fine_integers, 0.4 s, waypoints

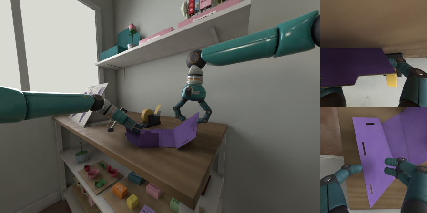R 587 -174 75, 4 5 -100, 54 84 6, 45, tips 0 -32 129, 12 30 131, -12 30 131. L 731 40 16, 32 -75 -58, 93 35 7, 44, tips 0 31 129, 12 -30 130, -12 -30 131. Base. Camera 185 -10 177, 99 -10 -10, -10 -99 0
58673,-17365,7536,8764,29944,957,4527,0,-3233,12898,1152,3004,13082,-1151,3004,13083,73128,4006,1637,13179,18244,-5986,4432,0,3123,12928,1152,-3033,13020,-1152,-3005,13070,0,0,0

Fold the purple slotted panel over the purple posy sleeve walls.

59825,-13119,9846,8830,29599,2178,3756,0,-2437,12773,1152,2962,13094,-1151,2994,13113,72978,3978,-433,13381,18240,-5771,4997,0,3042,13058,1151,-4335,13652,-1152,-3014,13061,-27,-44,2
